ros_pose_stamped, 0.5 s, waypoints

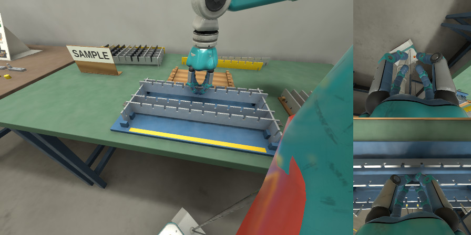R 337 -352 54, -2 -1 -100, -98 17 1, 2, tips 0 -7 123, 7 0 123, 0 9 123, -9 0 122. L 381 373 165, 0 0 -100, 97 24 0, 27, tips 0 20 123, 20 0 123, 0 -20 123, -20 0 123. Base. Head -44 44. Camera 135 -57 270, 52 -50 -69, -70 -72 0
right_pose: {position: {x: 0.3375, y: -0.3516, z: 0.0542}, orientation: {x: 0.643, y: -0.766, z: -0.002, w: 0.008}}
right_gripper: {position: 0.0025}
right_thumb: {thumb_x: 0.0000, thumb_y: -0.0070, thumb_z: 0.1228}
right_index: {index_x: 0.0073, index_y: 0.0000, index_z: 0.1227}
right_middle: {middle_x: 0.0000, middle_y: 0.0089, middle_z: 0.1228}
right_ring: {ring_x: -0.0090, ring_y: 0.0000, ring_z: 0.1223}
left_pose: {position: {x: 0.3807, y: 0.3732, z: 0.1650}, orientation: {x: 0.616, y: 0.787, z: -0.001, w: 0.001}}
left_gripper: {position: 0.0274}
left_thumb: {thumb_x: 0.0000, thumb_y: 0.0205, thumb_z: 0.1233}
left_index: {index_x: 0.0204, index_y: 0.0000, index_z: 0.1234}
left_middle: {middle_x: 0.0000, middle_y: -0.0204, middle_z: 0.1232}
left_ring: {ring_x: -0.0199, ring_y: 0.0000, ring_z: 0.1230}
base: {forward: 0.0000, left: 0.0000, turn_left: 0.000}
head: {pan: -0.769, tilt: 0.767}

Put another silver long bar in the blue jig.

right_pose: {position: {x: 0.3361, y: -0.3534, z: 0.0464}, orientation: {x: 0.643, y: -0.766, z: -0.002, w: 0.008}}
right_gripper: {position: 0.0000}
right_thumb: {thumb_x: 0.0000, thumb_y: 0.0123, thumb_z: 0.1095}
right_index: {index_x: -0.0187, index_y: 0.0000, index_z: 0.1018}
right_middle: {middle_x: 0.0000, middle_y: -0.0181, middle_z: 0.1028}
right_ring: {ring_x: 0.0160, ring_y: 0.0000, ring_z: 0.1043}
left_pose: {position: {x: 0.3806, y: 0.3734, z: 0.1650}, orientation: {x: 0.616, y: 0.787, z: -0.001, w: 0.001}}
left_gripper: {position: 0.0276}
left_index: {index_x: 0.0205, index_y: 0.0000, index_z: 0.1234}
left_middle: {middle_x: 0.0000, middle_y: -0.0198, middle_z: 0.1234}
left_ring: {ring_x: -0.0203, ring_y: 0.0000, ring_z: 0.1235}
